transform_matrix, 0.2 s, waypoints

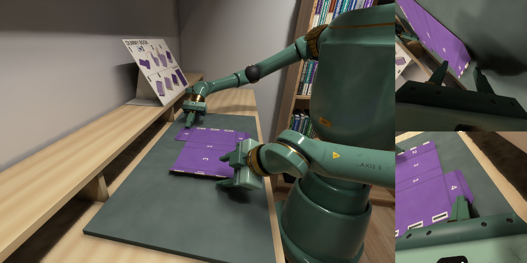R 666 -186 33, 42 69 -59, 85 -52 0, 0. L 608 182 54, 44 -64 -63, 30 77 -56, 60. Base. Camera 737 589 384, -13 -89 -44, -99 15 -1
right matrix: 0.310 0.855 0.416 0.666 0.505 -0.519 0.689 -0.186 0.805 -0.004 -0.593 0.033; gripper: 0.000
left matrix: -0.845 0.302 0.440 0.608 -0.058 0.768 -0.637 0.182 -0.531 -0.564 -0.632 0.054; gripper: 0.060
base: 0.000 0.000 0.000

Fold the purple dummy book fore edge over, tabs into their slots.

right matrix: 0.323 0.855 0.406 0.665 0.520 -0.518 0.679 -0.186 0.791 -0.008 -0.612 0.023
left matrix: -0.856 0.286 0.430 0.606 -0.088 0.740 -0.667 0.176 -0.509 -0.609 -0.608 0.053
